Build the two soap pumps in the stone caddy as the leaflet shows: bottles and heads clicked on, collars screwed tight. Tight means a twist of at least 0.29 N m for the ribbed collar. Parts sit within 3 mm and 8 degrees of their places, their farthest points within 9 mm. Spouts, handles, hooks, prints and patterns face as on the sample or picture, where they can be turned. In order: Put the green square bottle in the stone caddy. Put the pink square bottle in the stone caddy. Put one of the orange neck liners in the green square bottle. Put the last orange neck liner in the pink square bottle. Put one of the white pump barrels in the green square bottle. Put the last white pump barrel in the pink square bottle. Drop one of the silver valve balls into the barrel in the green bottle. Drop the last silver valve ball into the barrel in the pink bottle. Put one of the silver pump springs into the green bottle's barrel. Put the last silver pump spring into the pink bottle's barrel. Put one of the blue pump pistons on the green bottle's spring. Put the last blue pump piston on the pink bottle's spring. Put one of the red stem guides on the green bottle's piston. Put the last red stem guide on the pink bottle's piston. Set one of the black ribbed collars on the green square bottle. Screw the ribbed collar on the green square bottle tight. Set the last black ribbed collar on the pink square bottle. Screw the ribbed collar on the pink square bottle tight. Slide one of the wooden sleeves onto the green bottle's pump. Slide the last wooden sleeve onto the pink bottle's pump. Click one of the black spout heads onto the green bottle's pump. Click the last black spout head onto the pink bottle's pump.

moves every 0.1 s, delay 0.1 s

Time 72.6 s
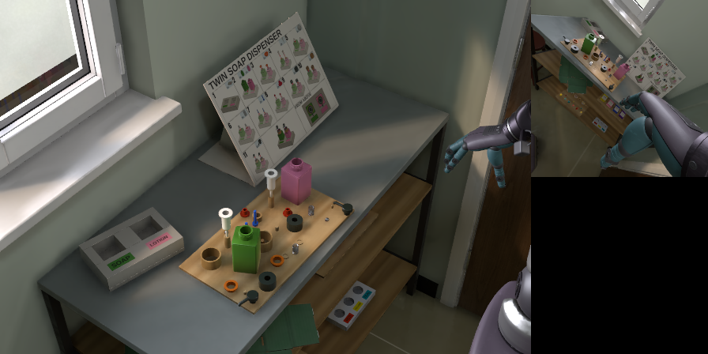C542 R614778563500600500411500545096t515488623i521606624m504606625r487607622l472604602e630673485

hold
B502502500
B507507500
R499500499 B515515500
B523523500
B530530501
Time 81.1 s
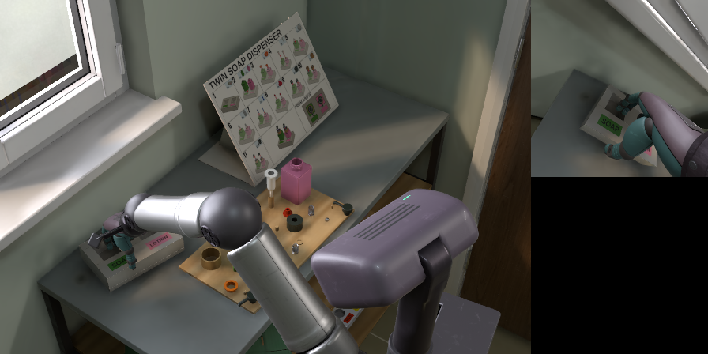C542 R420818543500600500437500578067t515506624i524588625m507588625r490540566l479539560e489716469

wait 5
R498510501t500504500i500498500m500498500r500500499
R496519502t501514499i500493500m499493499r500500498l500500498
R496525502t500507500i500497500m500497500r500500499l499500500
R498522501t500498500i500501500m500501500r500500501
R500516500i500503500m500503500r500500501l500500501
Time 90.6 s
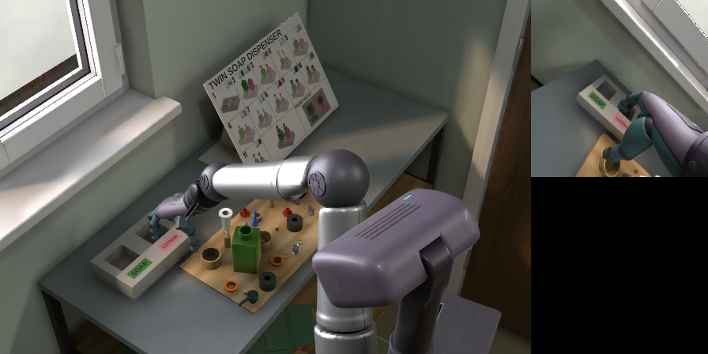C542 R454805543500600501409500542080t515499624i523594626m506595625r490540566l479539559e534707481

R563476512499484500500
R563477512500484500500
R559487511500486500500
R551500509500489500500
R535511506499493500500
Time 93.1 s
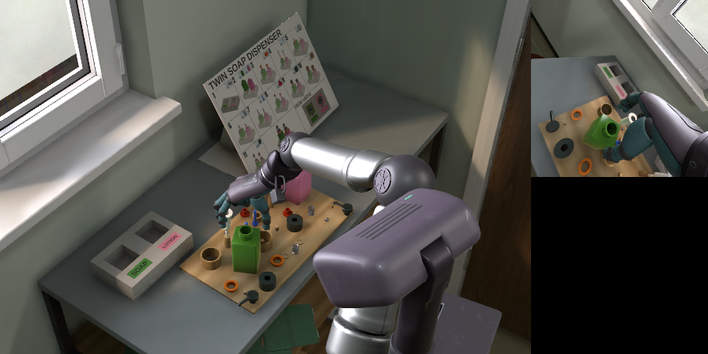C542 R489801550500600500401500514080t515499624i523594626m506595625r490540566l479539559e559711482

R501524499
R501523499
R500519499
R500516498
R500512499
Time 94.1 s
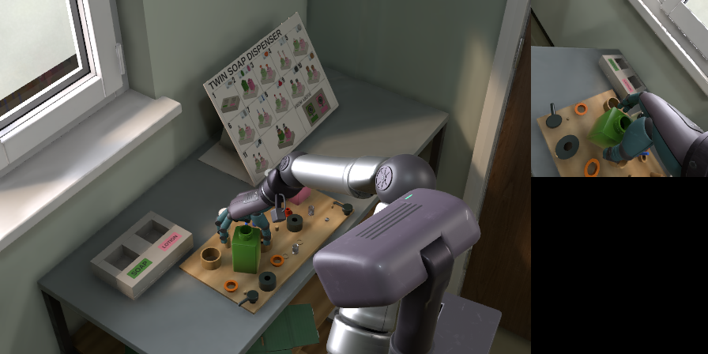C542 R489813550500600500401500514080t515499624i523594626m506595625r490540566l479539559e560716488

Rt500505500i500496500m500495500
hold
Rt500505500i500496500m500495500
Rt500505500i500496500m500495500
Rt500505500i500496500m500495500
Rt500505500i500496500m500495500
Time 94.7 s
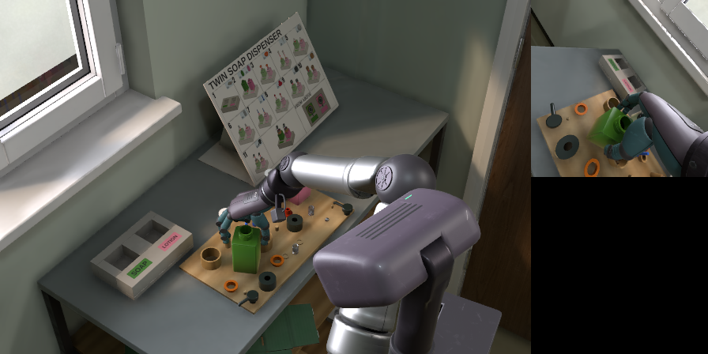C542 R489813550500600500401500514069t515505624i523589625m506589625r490540566l479539559e560716488

Rt500505500i500496500m500495500
Rt500504500i500495500m500495500
Rt500504500i500495500m500495500
Rt500504500i501495500m500495500
Rt500499500i501495500m501500500
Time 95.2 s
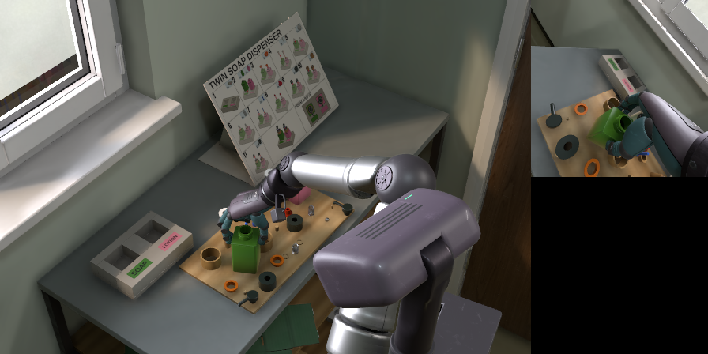C542 R489813550500600500401500514055t515511624i523582625m506581625r490540566l479539559e560716488

Ri500499500m500501500
Rt500507500i499498500m500497500r500500499
Rt500515499i499496500m500493499r500500497l500500498
Rt501520498i499493499m500491498
Rt501518498i500492499r500500497l501500497
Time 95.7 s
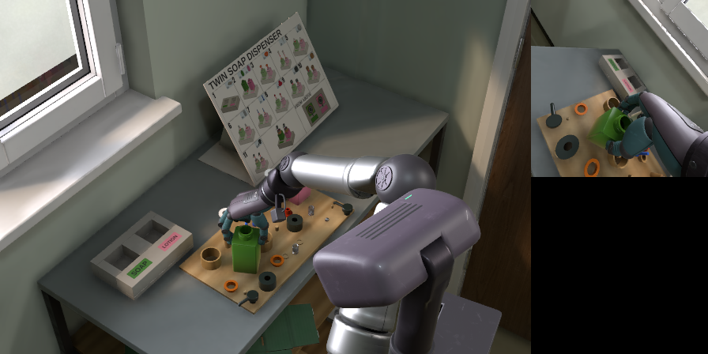C542 R489813550500600500401500514053t515512625i523580626m506580625r490540565l479539559e560716488

Rt501518498i499490499m500490498r500500497
Rt501518497r500500497l501501497
Ri499491499r500500497
Rr500500497l500500498
Rr500500497l500500498
R500496499
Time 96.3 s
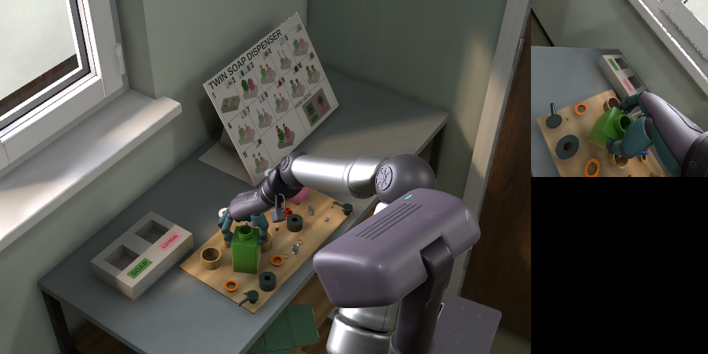C542 R489813550500600500401500514052t515513624i523580625m507580625r491540560l479540554e560716488

R500492499
R498482498500501500500r499501499l500501499
R494470496500502500500
R483463491500504500500
R468463485500507500500r500501499l500501499
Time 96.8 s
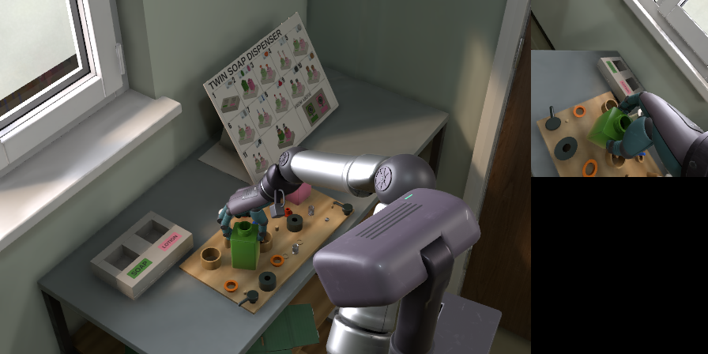C542 R489809549500600500401500515052t515513624i523580625m507580625r490540558l479540552e559713485

R454470481500510500500
R444480480500512500500
R439487482500513500500r500502499
R437491485500513500500
R436491490500514500500
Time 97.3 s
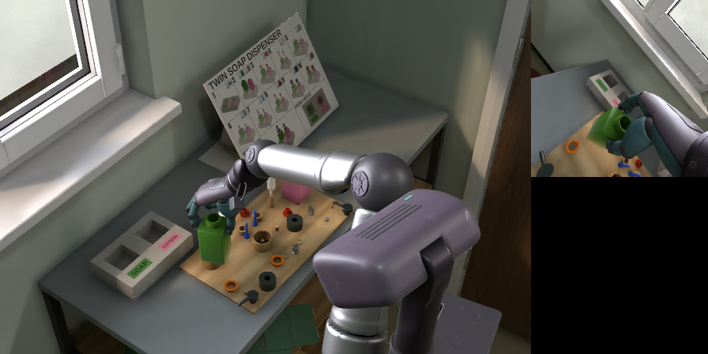C542 R470797543500600500404500529052t515513624i523580625m507580625r490541557l478541551e547706477

R435491495501514500500
R435491500501514500500
R435491504501513500500
R436491509500513501500
R437492514500513501500
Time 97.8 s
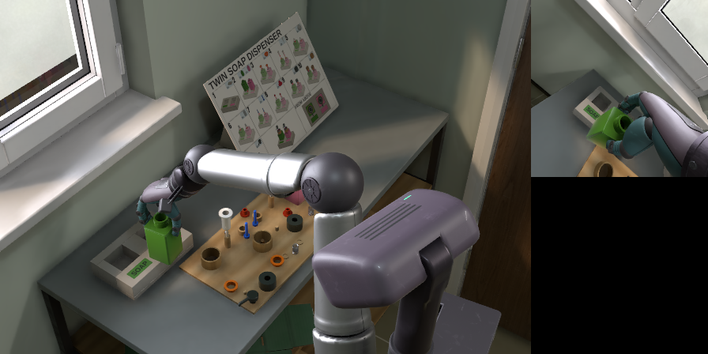C542 R442794541501600500412501547052t515513624i523580625m507580625r490543556l478541551e527705476

R443500516501512501500
R453513515501509500500
R468522511
R484523507
R495516503
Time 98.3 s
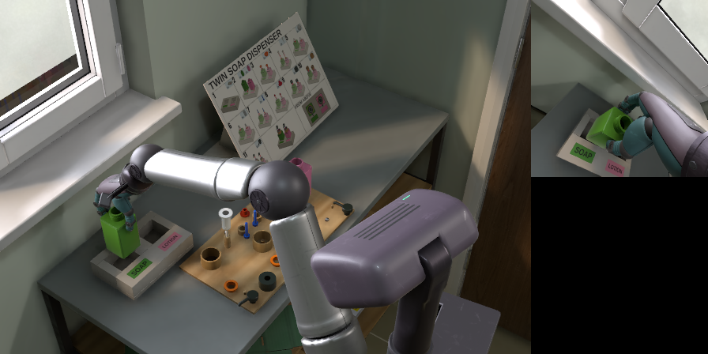C542 R419796547501600500420501560052t515513624i523580625m507580625r490543556l478541551e507713480

R500509500
hold
R500500499500501500500
hold
hold
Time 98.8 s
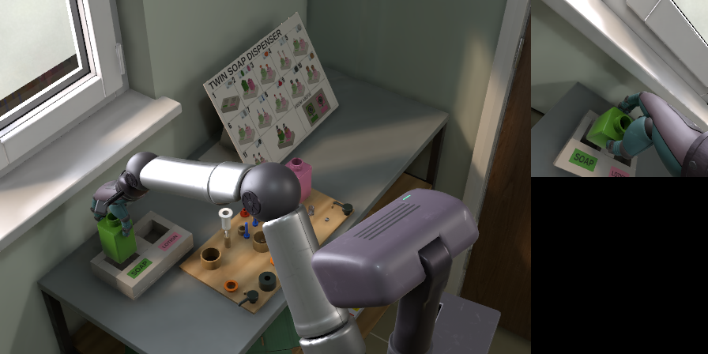C542 R418801548501600500420500561052t515513624i523580625m507580625r490543556l478541551e505715482

hold
hold
hold
R502499500
hold
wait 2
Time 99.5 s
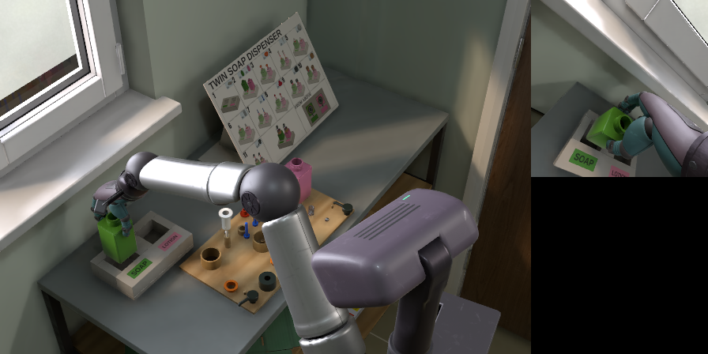C542 R418801548501600500421500561052t515513624i523580625m507580625r490543556l478541551e504715482

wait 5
R502502495503499501500
R503506491505497502500t502518498i500491499m499490498
R504507490506497502500
R503506491505498501500
R502504493
R502502493
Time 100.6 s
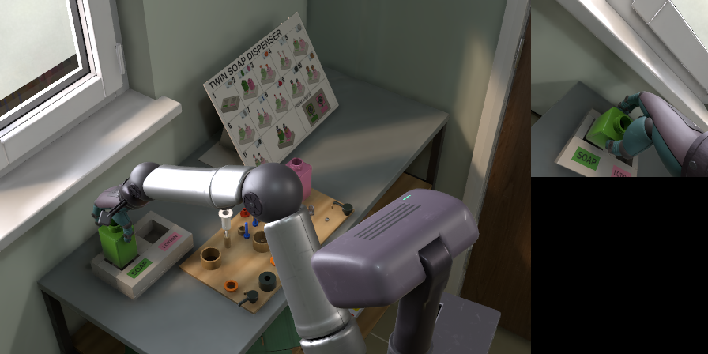C542 R419803546499600506419496559052t516513625i524580625m506579625r490543556l478541551e505713479

R501501496499500500500
R501502500497500500500
R500505505494500499500
R500506507493501499500
R501504506
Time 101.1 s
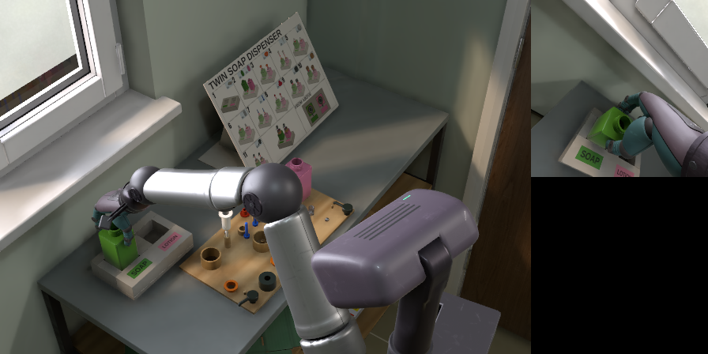C542 R419804545499600504419497559052t516513625i524580625m506579625r490543556l478541551e505713480

hold
R501499500499500500500
hold
hold
hold
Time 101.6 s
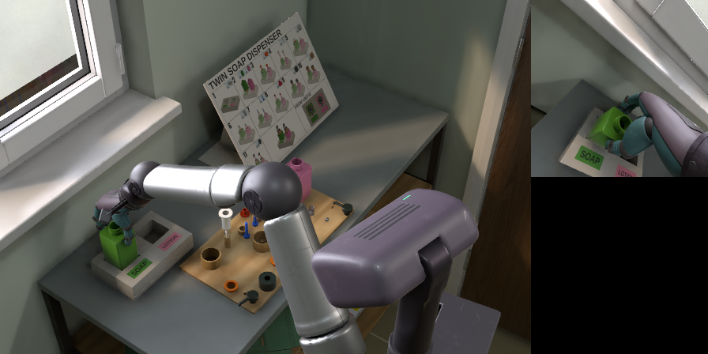C542 R419805546500600500419500559052t516513625i524580625m506579625r490543556l478541551e505715483

R501503500t502534492i498484497m500484496r500500501l500500501
R501507500t504552480i498473494m499474491
R501512500t506559472i497469491m499470488
R501513500t506560471i497467490m499468487r500500499l500500499
R501512499
R501510499i498466490
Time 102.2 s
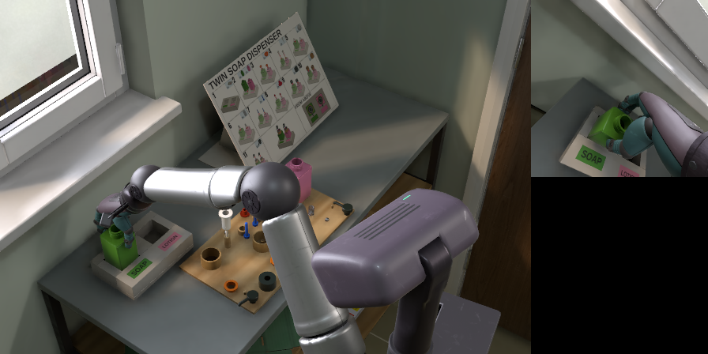C542 R419809546500600499419500559050t516514625i523579625m506579625r490542557l478541552e504716484

R501510499r499501500
R501512499
R501512499
R502515499
R502518499
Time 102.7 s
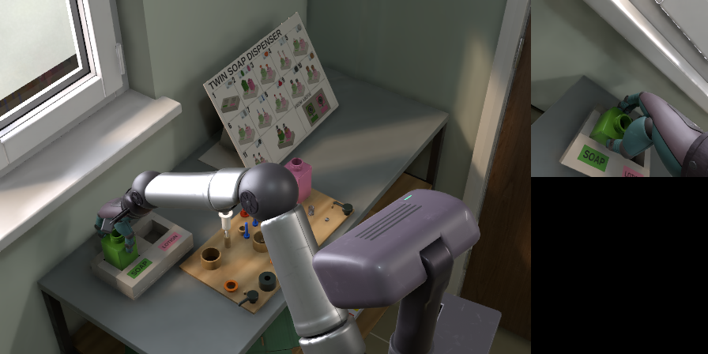C542 R419812546499600500419500559050t516514625i525579625m506579625r489543556l478541551e503717485

R502520498
R502520498
R503520498
hold
hold
R502513498
